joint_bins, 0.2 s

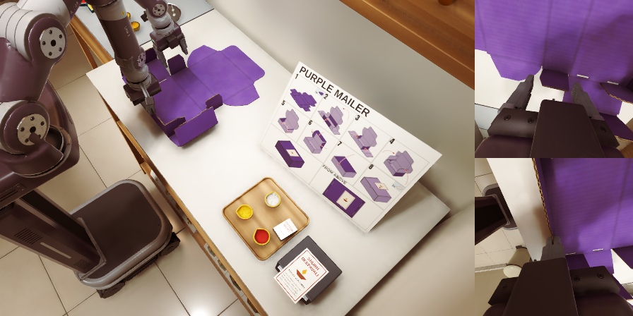R joints -28 56 7 114 -2 3 -59, 357 -32 67, 0 0 -100, 100 -1 0, 2. L joints -10 56 24 68 -2 26 -79, 545 111 75, 10 0 -99, -99 0 -10, 78. Torso joints 804. Base. Camera 167 -734 917, 30 39 -87, 78 -62 -1

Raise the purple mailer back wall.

128 128 128 128 127 128 129 0 128 130 130 128 128 124 129 211 128 128 128 128
